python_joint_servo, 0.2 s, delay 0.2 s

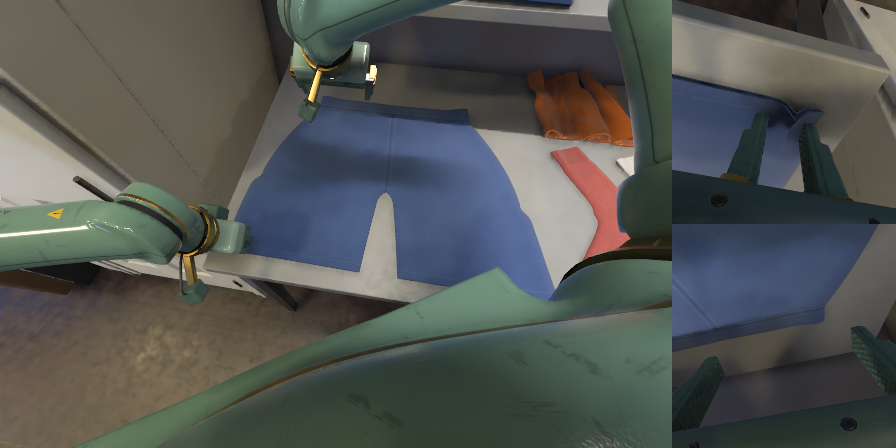R joints 120 32 -111 108 98 -102 140, 584 -185 148, 50 -29 -82, 50 86 0, 110. L joints 97 37 -107 132 78 -84 97, 415 87 17, 29 -18 -94, 50 86 -1, 28. Torso joints 236. Base. Head -21 63. Camera 170 -23 449, 42 -16 -89, -36 -93 0
right.servo_j([2.097, 0.552, -1.936, 1.882, 1.718, -1.776, 2.446])
right.gripper.move(0.110)
left.servo_j([1.700, 0.640, -1.871, 2.297, 1.361, -1.459, 1.688])
left.gripper.move(0.028)
torso.move(0.236)
base.move(0.000, 0.000, 0.000)
head.move(-0.369, 1.099)

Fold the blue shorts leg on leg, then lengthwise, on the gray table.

right.servo_j([2.097, 0.551, -1.935, 1.881, 1.719, -1.776, 2.446])
left.servo_j([1.695, 0.623, -1.873, 2.294, 1.361, -1.464, 1.703])
left.gripper.move(0.019)
head.move(-0.366, 1.098)
